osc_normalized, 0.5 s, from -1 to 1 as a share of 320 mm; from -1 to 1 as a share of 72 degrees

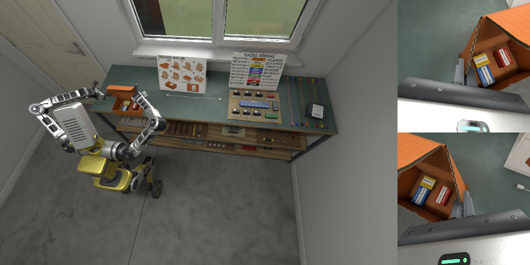R 525 -140 145, 55 35 -76, 59 -81 6, 2. L 523 130 144, 58 -30 -76, -51 -86 -6, 2. Base. Camera -251 -781 1233, 43 11 -90, 15 -99 -5

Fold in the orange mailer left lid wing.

[-0.046, 0.076, -0.018, 0.061, -0.073, -0.424, 0.99, -0.037, -0.073, -0.016, -0.063, -0.076, 0.385, 1.00, 0.000, 0.000, 0.000]
